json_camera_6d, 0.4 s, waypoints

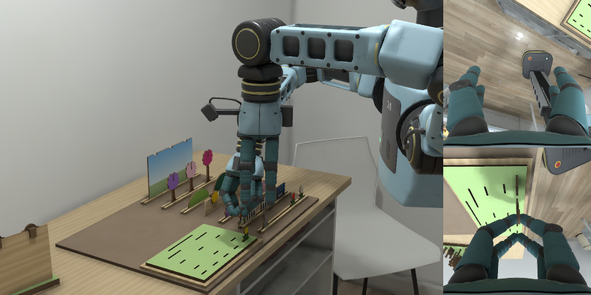R 37 146 1422, -18 98 -3, 86 14 -49, 0, tips 18 -4 130, 19 9 131, -19 6 130, -19 -4 130. L 61 53 975, 1 95 30, 11 -30 95, 112, tips 19 66 131, 19 -66 131, -19 -66 131, -19 66 131. Base. Camera 676, -1 -95 -30
{"right": {"position": [0.037, 0.146, 1.422], "rotation": [0.482, 0.116, 0.868, 0.857, 0.144, -0.495], "gripper": 0.000, "thumb": [0.018, -0.004, 0.130], "index": [0.019, 0.009, 0.131], "middle": [-0.019, 0.006, 0.130], "ring": [-0.019, -0.004, 0.130]}, "left": {"position": [0.061, 0.053, 0.975], "rotation": [-0.994, -0.024, 0.104, 0.107, -0.296, 0.949], "gripper": 0.112, "thumb": [0.019, 0.066, 0.131], "index": [0.019, -0.066, 0.131], "middle": [-0.019, -0.066, 0.131], "ring": [-0.019, 0.066, 0.131]}, "base": [0.000, 0.000, 0.000]}

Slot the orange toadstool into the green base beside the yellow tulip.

{"right": {"position": [0.026, 0.191, 1.413], "rotation": [0.480, 0.119, 0.869, 0.857, 0.148, -0.494], "gripper": 0.000, "thumb": [0.018, 0.021, 0.113], "index": [0.019, -0.029, 0.101], "middle": [-0.019, -0.029, 0.102], "ring": [-0.019, 0.031, 0.101]}, "left": {"position": [0.061, 0.053, 0.975], "rotation": [-0.994, -0.024, 0.104, 0.107, -0.297, 0.949], "gripper": 0.112, "thumb": [0.019, 0.066, 0.131], "index": [0.019, -0.066, 0.131], "middle": [-0.019, -0.066, 0.131], "ring": [-0.019, 0.066, 0.131]}, "base": [0.000, 0.000, 0.001]}
